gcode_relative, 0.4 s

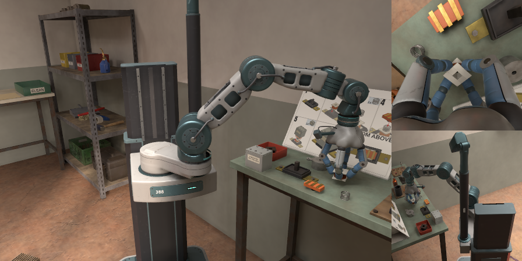R 317 559 45, 1 0 -100, -67 74 0, 32, tips 0 -25 157, 26 0 157, 0 26 157, -25 0 157. Base. Camera 1093 -85 496, -93 20 -32, 22 98 -2

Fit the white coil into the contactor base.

G91 G1 X-50.8 Y-53.2 Z28.8 A0.0 B0.1 C-8.1 S16.9
M100 (thumb) 0.0 2.9 -0.7
M100 (index) -4.0 0.0 -2.1
M100 (middle) 0.0 -4.8 -2.1
M100 (ring) 5.1 0.0 -2.1
